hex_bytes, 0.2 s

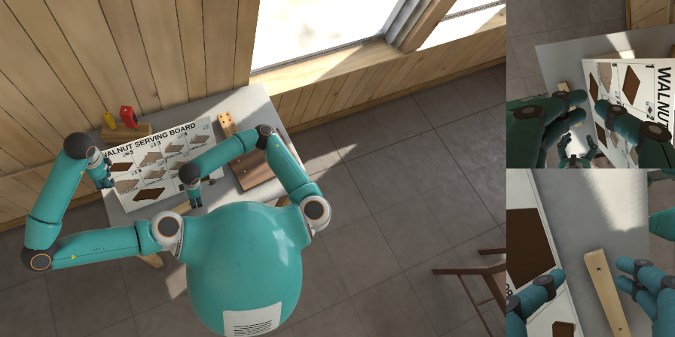R -109 1266 398, 0 100 1, 26 1 -96, 54, tips 0 -36 146, 12 35 147, -12 35 147. L -366 1041 376, 0 100 1, -20 -1 98, 8, tips 0 13 145, 12 -12 147, -12 -12 147. Base. Camera 1359, 9 92 38, 100 -9 0

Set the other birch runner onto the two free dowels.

7088497FD7FD808628923800800800800800800800800800800800800800800800EF1800800800800800800800800800800800800
